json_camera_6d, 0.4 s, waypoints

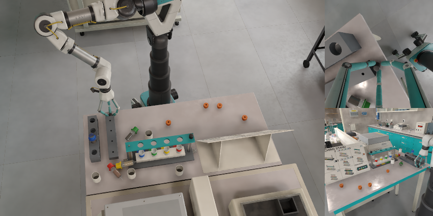R -298 33 1910, 1 65 76, 77 -49 41, 21, tips 0 -18 199, 13 7 198, -15 10 199. Base. Camera 1624, 1 -56 -83
{"arm": {"position": [-0.298, 0.033, 1.910], "rotation": [-0.641, -0.576, 0.507, 0.767, -0.493, 0.410], "gripper": 0.021, "thumb": [0.000, -0.018, 0.199], "index": [0.013, 0.007, 0.198], "middle": [-0.015, 0.010, 0.199]}, "base": [0.000, 0.000, 0.000]}

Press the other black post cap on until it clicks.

{"arm": {"position": [-0.298, 0.033, 1.910], "rotation": [-0.641, -0.576, 0.507, 0.767, -0.493, 0.410], "gripper": 0.000, "thumb": [0.000, -0.010, 0.196], "index": [0.005, 0.003, 0.196], "middle": [-0.008, 0.002, 0.196]}, "base": [0.000, 0.000, 0.000]}
